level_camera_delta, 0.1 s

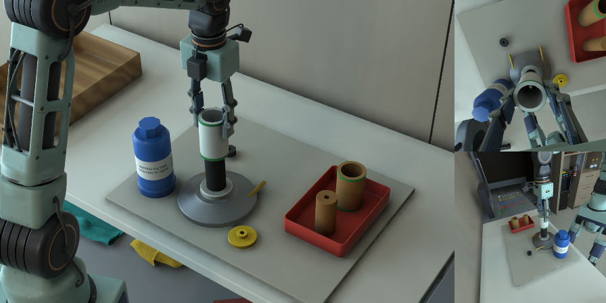R -62 897 1191, -1 100 0, 81 1 -58, 57. Base. Camera 1116, -2 63 77, 100 4 0

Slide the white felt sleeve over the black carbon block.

R499500498500500500496 B500500500
